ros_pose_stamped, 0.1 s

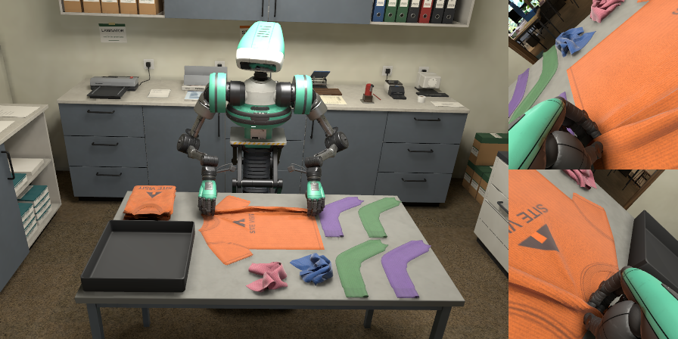R 457 -211 15, 0 0 -100, 100 0 0, 0, tips 16 44 122, 20 59 125, 4 59 125, -12 54 122, -28 56 109. L 450 217 16, 1 -1 -100, -100 0 -1, 0, tips 17 -45 121, 21 -60 125, 4 -58 125, -12 -54 122, -28 -56 109. Base. Camera 2074 -110 1012, -90 4 -44, 3 100 3
right_pose: {position: {x: 0.4571, y: -0.2114, z: 0.0153}, orientation: {x: 0.707, y: 0.707, z: 0.002, w: 0.001}}
right_gripper: {position: 0.0004}
right_thumb: {thumb_x: 0.0156, thumb_y: 0.0435, thumb_z: 0.1217}
right_index: {index_x: 0.0195, index_y: 0.0587, index_z: 0.1251}
right_middle: {middle_x: 0.0040, middle_y: 0.0591, middle_z: 0.1245}
right_ring: {ring_x: -0.0121, ring_y: 0.0537, ring_z: 0.1218}
right_little: {little_x: -0.0278, little_y: 0.0559, little_z: 0.1094}
left_pose: {position: {x: 0.4505, y: 0.2171, z: 0.0157}, orientation: {x: -0.709, y: 0.706, z: -0.005, w: 0.000}}
left_gripper: {position: 0.0000}
left_thumb: {thumb_x: 0.0170, thumb_y: -0.0454, thumb_z: 0.1214}
left_index: {index_x: 0.0211, index_y: -0.0604, index_z: 0.1251}
left_middle: {middle_x: 0.0039, middle_y: -0.0580, middle_z: 0.1248}
left_ring: {ring_x: -0.0121, ring_y: -0.0540, ring_z: 0.1217}
left_little: {little_x: -0.0277, little_y: -0.0563, little_z: 0.1093}
base: {forward: 0.0000, left: 0.0000, turn_left: 0.000}

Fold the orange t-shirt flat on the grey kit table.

right_pose: {position: {x: 0.4588, y: -0.2125, z: 0.0221}, orientation: {x: 0.707, y: 0.707, z: 0.000, w: 0.000}}
right_gripper: {position: 0.0000}
right_thumb: {thumb_x: 0.0182, thumb_y: 0.0656, thumb_z: 0.1106}
right_index: {index_x: 0.0197, index_y: 0.0419, index_z: 0.1190}
right_middle: {middle_x: 0.0044, middle_y: 0.0517, middle_z: 0.1216}
right_ring: {ring_x: -0.0121, ring_y: 0.0544, ring_z: 0.1218}
right_little: {little_x: -0.0276, little_y: 0.0564, little_z: 0.1094}
left_pose: {position: {x: 0.4519, y: 0.2175, z: 0.0234}, orientation: {x: -0.709, y: 0.706, z: -0.004, w: -0.001}}
left_thumb: {thumb_x: 0.0188, thumb_y: -0.0660, thumb_z: 0.1112}
left_index: {index_x: 0.0200, index_y: -0.0432, index_z: 0.1190}
left_middle: {middle_x: 0.0044, middle_y: -0.0510, middle_z: 0.1216}
left_ring: {ring_x: -0.0122, ring_y: -0.0546, ring_z: 0.1217}
left_little: {little_x: -0.0277, little_y: -0.0553, little_z: 0.1093}
base: {forward: -0.0001, left: 0.0000, turn_left: 0.000}
